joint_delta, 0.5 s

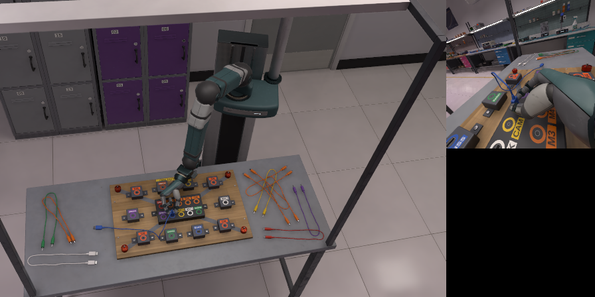R joints 26 60 109 -54 65, 634 -239 57, 79 22 -57, 30 -95 4, 5, tips 17 32 124, 17 58 125, 7 46 62. Torso joints 744. Base. Camera 1733 -135 1846, -64 4 -77, -5 99 10

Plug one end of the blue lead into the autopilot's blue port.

R499514481510500495t502530487i504472485m500500500 B500500500
